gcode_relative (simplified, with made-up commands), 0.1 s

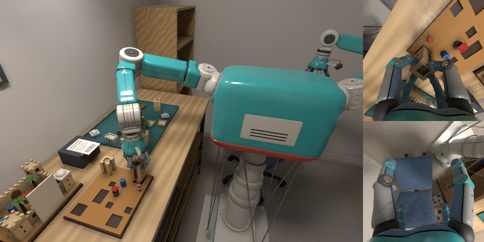R 344 -240 261, 0 0 -100, 0 100 0, 126, tips 0 -73 123, 72 0 123, 0 72 123, -72 0 123. L -300 450 102, 0 -1 -100, -100 2 0, 28, tips 0 16 123, 24 0 123, 0 -25 123, -17 0 123. Base. Camera -759 158 632, 81 22 -54, 27 -96 1

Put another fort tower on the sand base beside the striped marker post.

T2 G91 G1 X0.0 Y0.0 Z0.0 A0.0 B-0.3 C-0.1 S13.0
